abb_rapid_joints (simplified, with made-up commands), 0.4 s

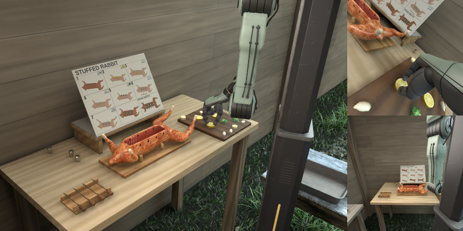R joints 83 -1 94 37 -89 -77, 251 -346 41, 1 7 -100, 100 -7 1, 11, tips 19 34 149, 21 75 150, 8 52 81, -13 48 72. Torso joints 831. Base. Camera -15 1236 839, 25 -86 -44, -95 -30 4
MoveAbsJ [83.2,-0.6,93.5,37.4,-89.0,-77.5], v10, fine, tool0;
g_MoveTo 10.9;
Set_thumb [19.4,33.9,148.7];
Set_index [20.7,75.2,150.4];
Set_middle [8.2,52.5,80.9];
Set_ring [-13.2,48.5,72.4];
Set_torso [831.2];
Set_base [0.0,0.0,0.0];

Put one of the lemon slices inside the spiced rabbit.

MoveAbsJ [82.9,-0.8,96.0,37.3,-91.1,-76.7], v40, fine, tool0;
g_MoveTo 0.0;
Set_thumb [19.8,41.3,147.0];
Set_index [21.6,68.3,148.1];
Set_middle [8.2,53.0,78.5];
Set_ring [-13.2,50.3,69.7];
Set_base [0.2,0.0,0.0];
